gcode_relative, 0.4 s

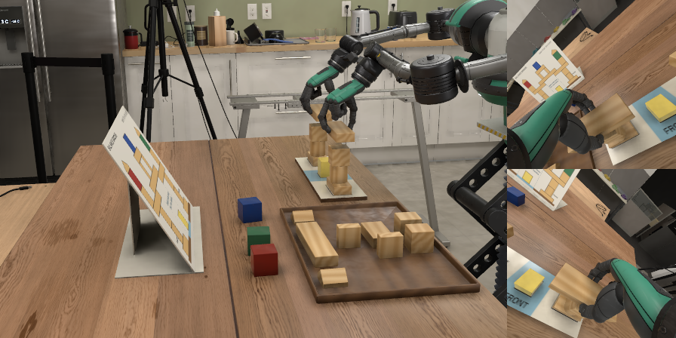R 455 -433 195, 0 0 -100, 100 -1 0, 46, tips 15 15 125, 24 76 125, 7 76 125, -10 42 56, -22 41 51. L 456 -169 194, 0 1 -100, -100 1 0, 46, tips 15 -15 124, 24 -76 125, 6 -76 125, -10 -43 56, -22 -42 51. Base. Camera 872 1543 580, -10 -96 -28, -99 11 -2

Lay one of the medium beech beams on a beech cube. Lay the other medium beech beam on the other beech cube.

T1 G91 G1 X-2.4 Y-13.9 Z-19.0 A0.0 B0.0 C0.0 S31.4
T2 G91 G1 X-1.9 Y-11.7 Z-16.3 A0.0 B0.0 C0.0 S31.3
